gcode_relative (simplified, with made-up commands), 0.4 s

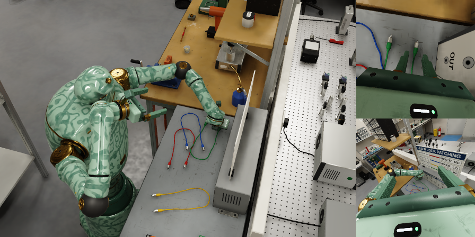R 367 -47 565, 54 79 -29, 81 -58 -8, 110. L 544 353 50, 2 50 -87, 100 -8 -2, 34. Base. Camera 752 -866 1475, -22 63 -75, 95 32 -1

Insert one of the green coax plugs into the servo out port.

T2 G91 G1 X1.7 Y21.8 Z-22.1
